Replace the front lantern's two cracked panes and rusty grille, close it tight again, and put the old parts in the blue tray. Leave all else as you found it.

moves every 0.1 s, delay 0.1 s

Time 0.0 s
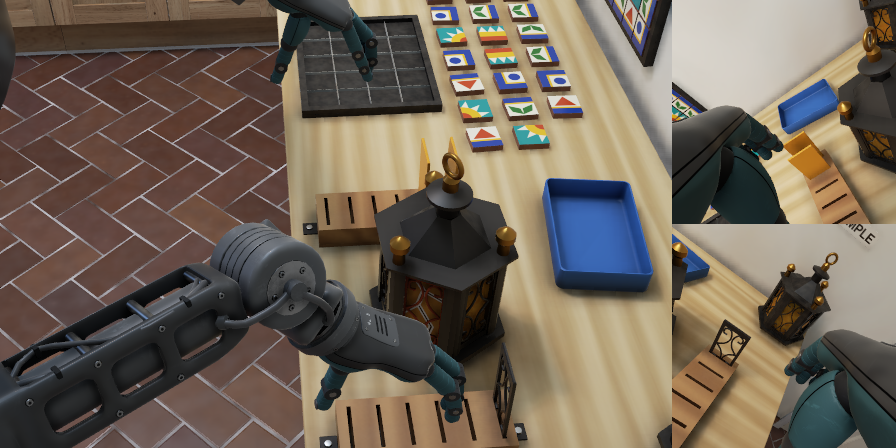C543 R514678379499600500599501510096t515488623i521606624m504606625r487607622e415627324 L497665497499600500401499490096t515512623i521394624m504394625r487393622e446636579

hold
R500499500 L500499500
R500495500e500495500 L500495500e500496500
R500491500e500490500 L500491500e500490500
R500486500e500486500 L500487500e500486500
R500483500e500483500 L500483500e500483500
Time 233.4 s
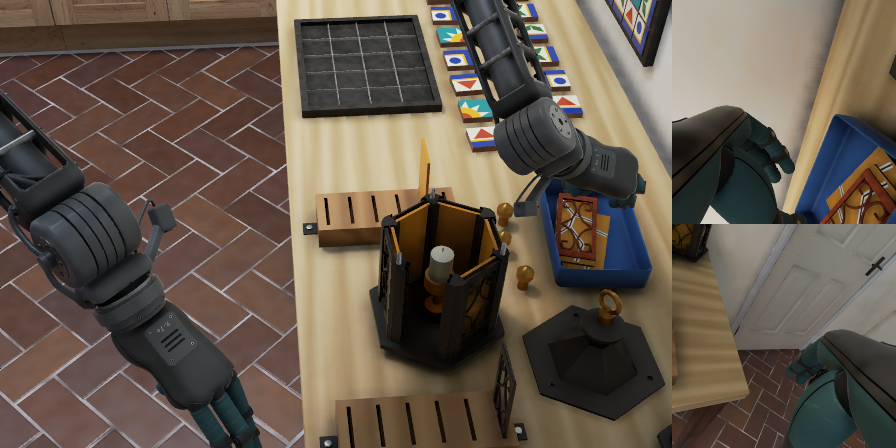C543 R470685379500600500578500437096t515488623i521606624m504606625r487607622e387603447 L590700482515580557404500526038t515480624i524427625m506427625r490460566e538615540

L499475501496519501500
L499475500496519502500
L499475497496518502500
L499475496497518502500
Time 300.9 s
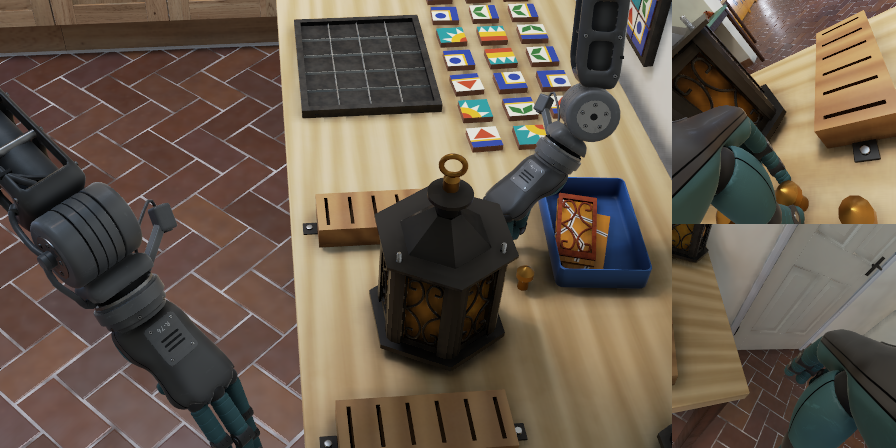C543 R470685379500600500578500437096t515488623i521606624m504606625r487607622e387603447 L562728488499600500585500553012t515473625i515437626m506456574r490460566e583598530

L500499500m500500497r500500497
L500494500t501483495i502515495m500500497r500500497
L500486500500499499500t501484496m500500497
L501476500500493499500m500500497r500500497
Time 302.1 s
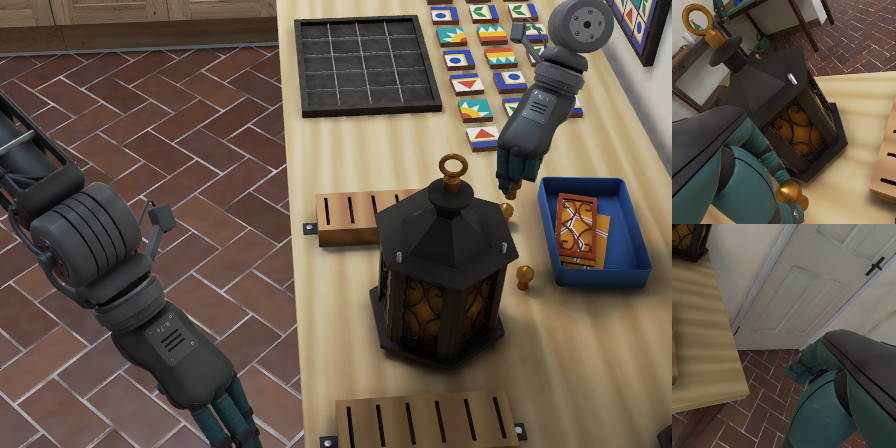C543 R470685379500600500578500437096t515488623i521606624m504606625r487607622e387603447 L562696485500600501550500587010t515471624i515437625m506455563r490458556e591570549

L495469478499482500500
L493474473500481500500
L493479469500481500500
L491485467500481500500
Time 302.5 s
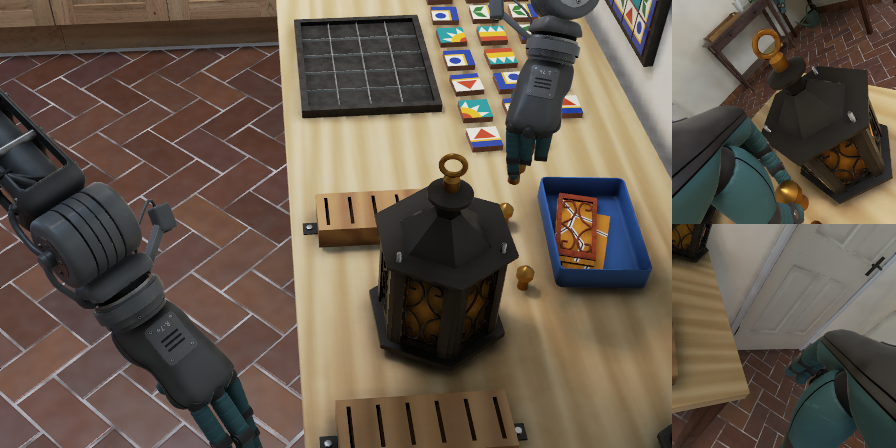C543 R470685379500600500578500437096t515488623i521606624m504606625r487607622e387603447 L560685477500600500526500596010t515471624i515437625m506455563r490458556e593566548

L491489466500481500500
L491492463500482500500e498523487
L491494463499481500500
L491497464499481500500
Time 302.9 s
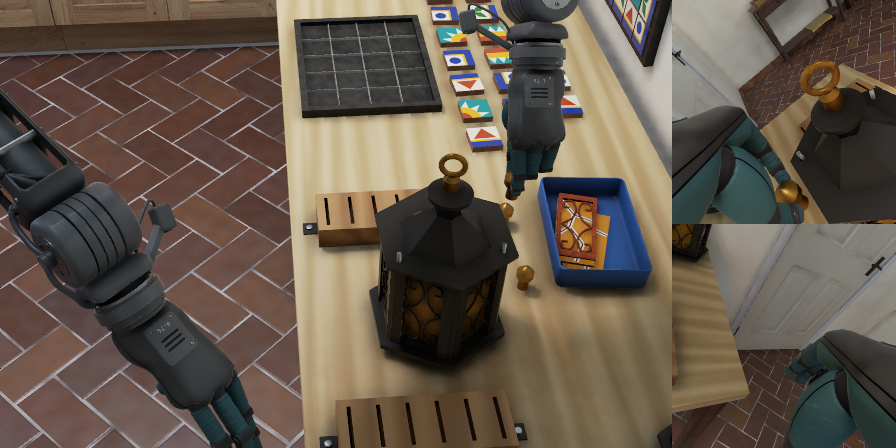C543 R470685379500600500578500437096t515488623i521606624m504606625r487607622e387603447 L556680462500600500498500600010t515471624i515437625m506455563r490458556e594572543

L492500466500483500500
L494505476500487500500
L497508488500492500500
L499506496
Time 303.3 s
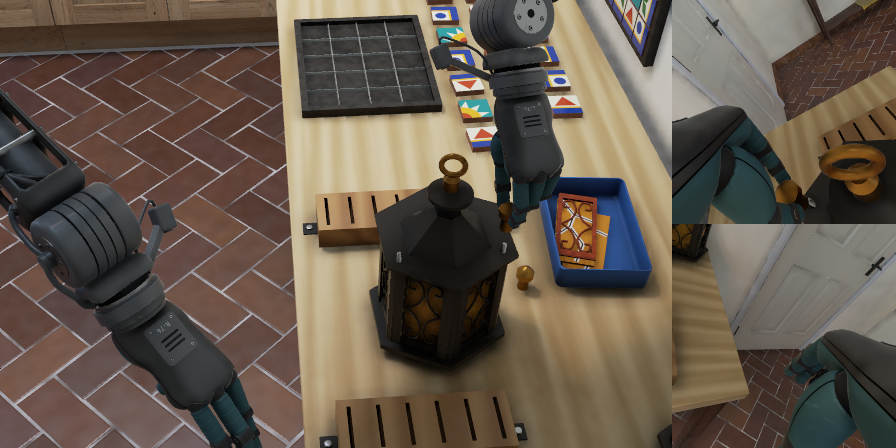C543 R470685379500600500578500437096t515488623i521606624m504606625r487607622e387603447 L553680448500600500474500597010t515471624i515437625m506455563r490458556e592584535

hold
hold
hold
hold
hold
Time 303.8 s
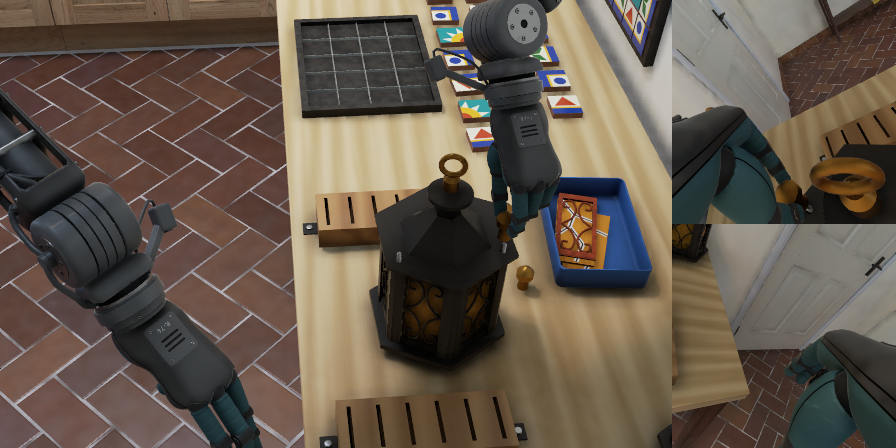C543 R470685379500600500578500437096t515488623i521606624m504606625r487607622e387603447 L552682447500600500471500596010t515471624i515437625m506455563r490458556e591586534

hold
L501501500
L502502499
L502503498
L501503498
L500503499
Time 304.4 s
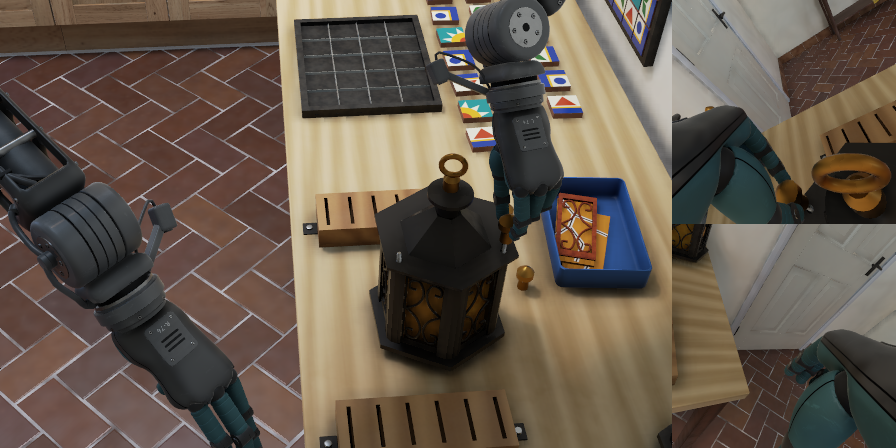C543 R470685379500600500578500437096t515488623i521606624m504606625r487607622e387603447 L553683447500600500471500596010t515471624i515437625m506455563r490458556e591586534

L499504500
L500505500
L500505500
L500504501
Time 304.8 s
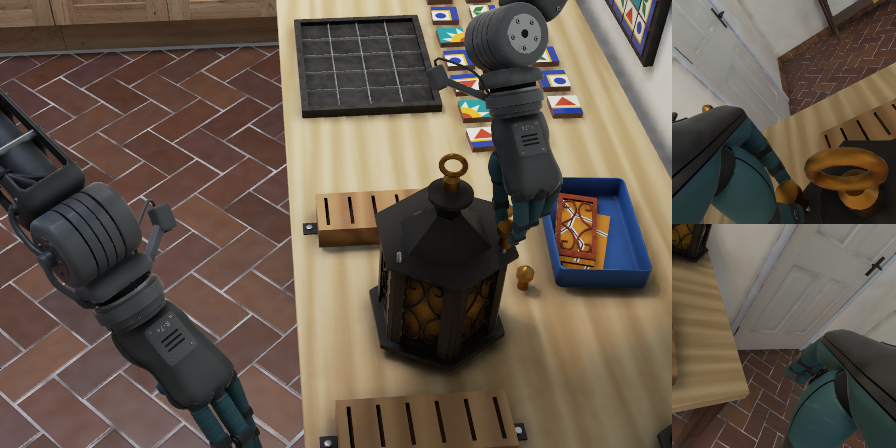C543 R470685379500600500578500437096t515488623i521606624m504606625r487607622e387603447 L553685447500600500471500596010t515471624i515437625m506455563r490458556e591587533

L500504500
L500505500
L500505500
L500504500500505500500
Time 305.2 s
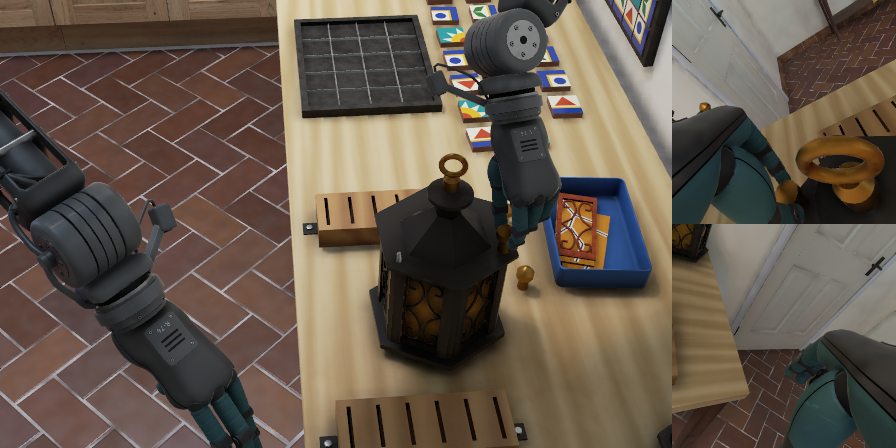C543 R470685379500600500578500437096t515488623i521606624m504606625r487607622e387603447 L553687447500600500471500596010t515472624i515437625m506455563r490458556e590588533

L500500500500500500500
hold
L500500500
hold
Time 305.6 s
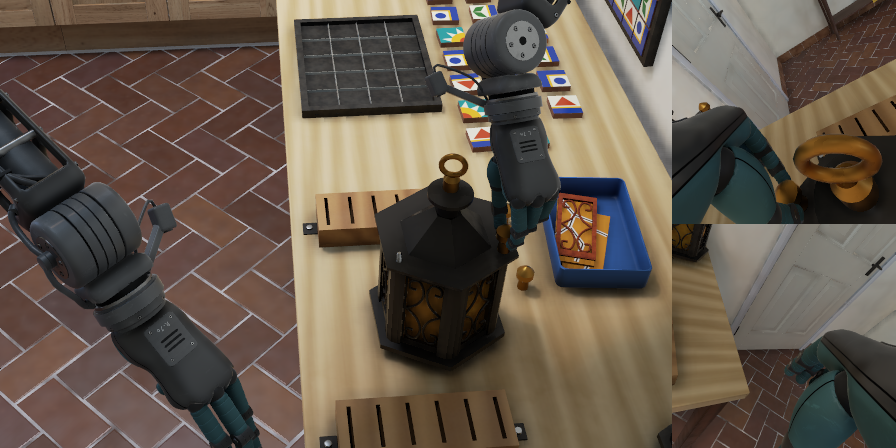C543 R470685379500600500578500437096t515488623i521606624m504606625r487607622e387603447 L553687447500600500471500596010t515472624i515437625m506455563r490458556e590588533

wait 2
L500500500500510500500
L500500499500520500500e514486490
L500500499500520500500e520481481
L500500500500511500500
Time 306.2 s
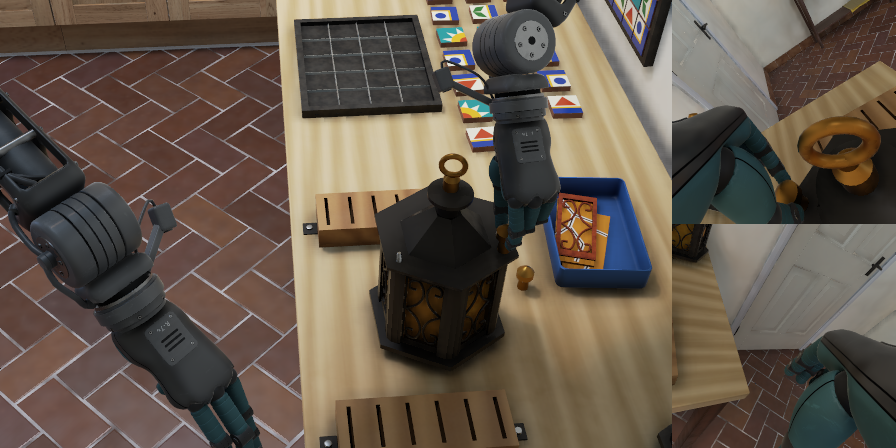C543 R470685379500600500578500437096t515488623i521606624m504606625r487607622e387603447 L553687447500600500485500599010t515472624i515437625m506455563r490458556e593586531

hold
L500500500
hold
Lt500489497i501510497r500499500
L500501500t500497499i500502499r500499500
Lt500502500i500498500r500501500
Lt500504500i500497500r500501500
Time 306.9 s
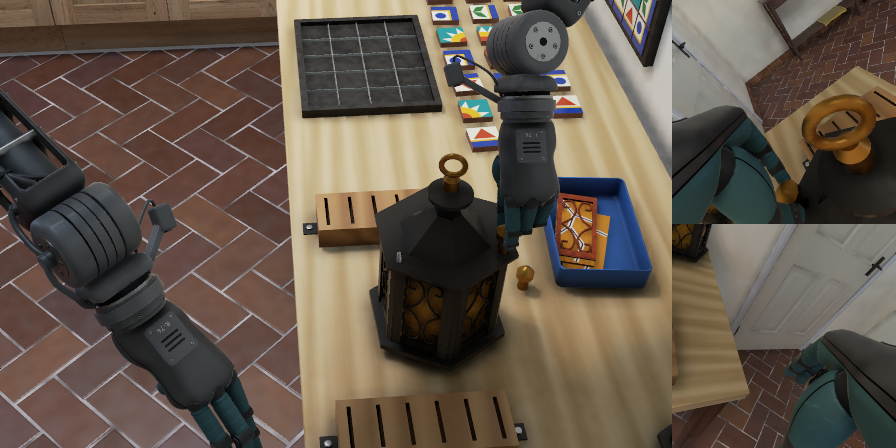C543 R470685379500600500578500437096t515488623i521606624m504606625r487607622e387603447 L553687447500600500495500600012t516472624i515436625m506455563r490457556e596583528

L500500500500503500500t500506500i500493500m500500501r500501501e503497496
L499500500500509500500t500506500i500492500m500501505r500501505e510490488
L501499499500514500500t500503500i500495500m500501506r500502506e514485481
L501499499500516500500t499501500i500498500m500500506r500501506e514484480
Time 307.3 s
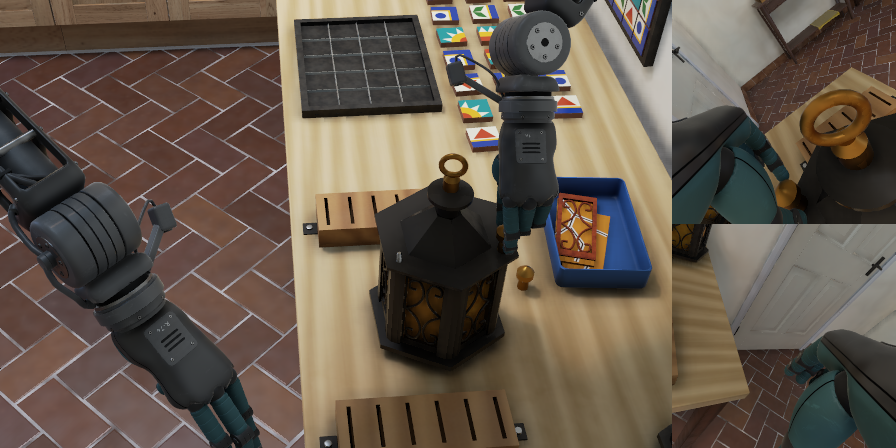C543 R470685379500600500578500437096t515488623i521606624m504606625r487607622e387603447 L553687447500600500501500600020t516478624i515430625m506455564r490459558e598581526

L500500500500515500500m500500506r500500505
Lm500500505
Lm500501504r500500502
Lm500500502
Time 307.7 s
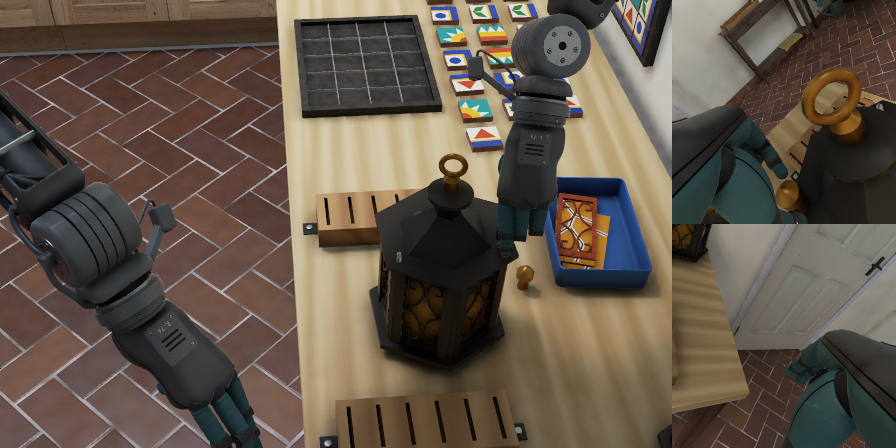C543 R470685379500600500578500437096t515488623i521606624m504606625r487607622e387603447 L553687447500600500520500598022t515479624i515428625m506456573r490460565e602576520

hold
hold
L508499501500501500500e503494498
L515499503
L515499511
